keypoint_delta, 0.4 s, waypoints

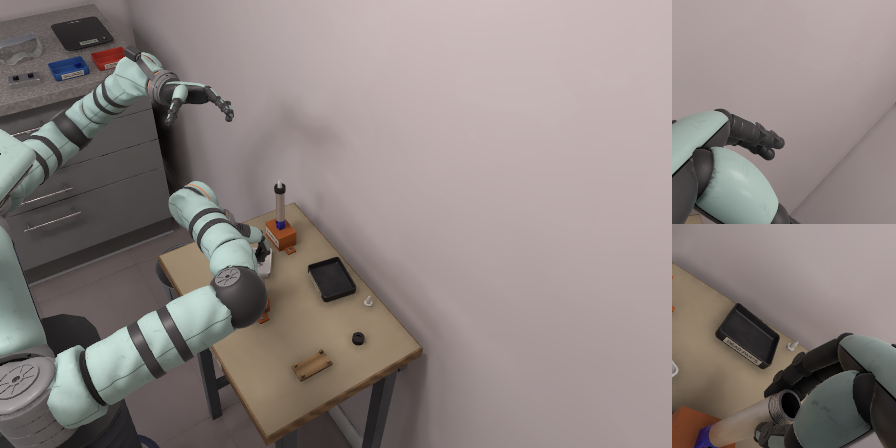R -138 924 834, -1 100 0, 98 1 20, 15, tips 12 26 104, 20 53 105, 6 53 104. L -212 590 865, 26 4 -96, -97 3 -26, 81, tips 13 10 103, 18 -89 104, 3 -89 105. Base. Camera 1905, 3 70 72, 100 -5 0

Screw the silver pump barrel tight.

R499498502517500514486500485t502511497i499494498m500497499 L499499501501501500501501501 B500500500
